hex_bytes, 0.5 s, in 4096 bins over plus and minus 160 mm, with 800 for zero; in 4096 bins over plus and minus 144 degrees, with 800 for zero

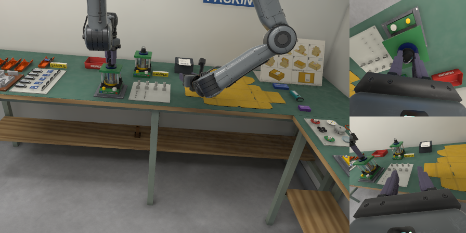R 101 501 1213, -28 21 94, 96 0 28, 48. L -291 531 1411, 0 100 0, -85 0 53, 27. Base. Camera 1501, 4 51 86, 100 -9 0

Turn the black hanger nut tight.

8008008008008008007CD800800800801802B94FFF800800800
